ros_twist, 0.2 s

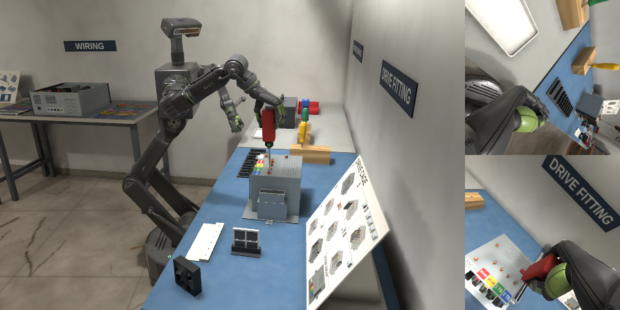R 438 -630 335, 2 0 -100, 100 3 2, 35, tips 20 20 125, 18 71 125, 3 69 125, -13 64 122, -28 65 109. L 307 95 111, -1 -100 4, -53 4 85, 0, tips 15 -44 124, 21 -54 126, 4 -51 125, -13 -51 121, -28 -53 109. Base. Camera 372 -1775 676, -5 93 -37, 100 4 -3

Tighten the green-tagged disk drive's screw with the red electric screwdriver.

right_twist: {linear: {x: 0.000, y: 0.000, z: 0.000}, angular: {x: 0.00, y: 0.00, z: 0.00}}
right_gripper: {position: 0.020}
right_thumb: {thumb_x: -0.006, thumb_y: -0.002, thumb_z: 0.000}
right_index: {index_x: 0.000, index_y: 0.000, index_z: 0.000}
right_middle: {middle_x: 0.000, middle_y: 0.000, middle_z: 0.000}
right_ring: {ring_x: 0.000, ring_y: -0.003, ring_z: -0.005}
right_little: {little_x: 0.000, little_y: 0.000, little_z: 0.000}
left_twist: {linear: {x: 0.000, y: 0.000, z: 0.000}, angular: {x: 0.00, y: 0.00, z: 0.00}}
left_gripper: {position: 0.000}
left_thumb: {thumb_x: 0.000, thumb_y: 0.000, thumb_z: 0.000}
left_index: {index_x: 0.000, index_y: 0.000, index_z: 0.000}
left_middle: {middle_x: 0.000, middle_y: 0.000, middle_z: 0.000}
left_ring: {ring_x: 0.000, ring_y: 0.000, ring_z: 0.000}
left_little: {little_x: 0.000, little_y: 0.000, little_z: 0.000}
cmd_vel: {linear: {x: 0.000, y: 0.000}, angular: {z: 0.00}}
